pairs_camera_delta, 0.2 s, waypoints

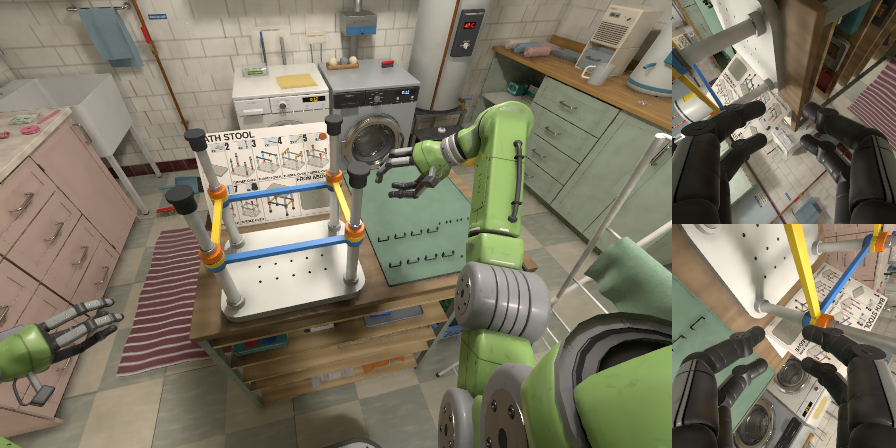R 128 -102 664, -67 28 69, -67 -64 -39, 34, tips 18 -25 147, 18 25 147, -18 25 147, -18 -25 146. L -460 189 554, 46 -22 86, -62 61 49, 34, tips 18 25 146, 18 -25 146, -18 -25 147, -18 25 147. Base. Head -13 46. Camera 671, 0 -70 -72

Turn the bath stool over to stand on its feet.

R: position x=+12 y=+35 z=+2 rotation rx=+3.0 ry=-15.7 rz=+14.4 thumb thumb_x=+0 thumb_y=+0 thumb_z=+0 index index_x=+0 index_y=+1 index_z=+0 middle middle_x=+0 middle_y=-1 middle_z=+0 ring ring_x=+0 ring_y=+1 ring_z=+0 | L: position x=+22 y=-42 z=+9 rotation rx=+3.1 ry=+8.2 rz=-8.3 grip=+1 thumb thumb_x=+0 thumb_y=+0 thumb_z=+0 index index_x=+0 index_y=+0 index_z=+0 middle middle_x=+0 middle_y=+0 middle_z=+0 ring ring_x=+0 ring_y=+0 ring_z=+0 | base forward=+0 left=+0 turn_left=+0.0
